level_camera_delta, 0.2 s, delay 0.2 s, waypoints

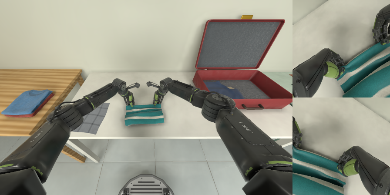R 67 600 513, -20 91 -35, 1 36 93, 4, tips 16 39 123, 21 58 125, 4 58 125, -13 58 122, -28 60 110. L -104 596 496, 19 92 -36, -1 -36 -93, 3, tips 15 -40 123, 22 -57 125, 4 -58 125, -12 -55 121, -28 -59 109. Base. Head 0 46. Camera 626, 0 72 69, 100 0 0

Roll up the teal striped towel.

R500498500501500500514t499491502i500505500m500504500r500504500l500505500 L500499500502499500517t500512502i499495501m500495501r500492500l500494500 B500500500 E500500
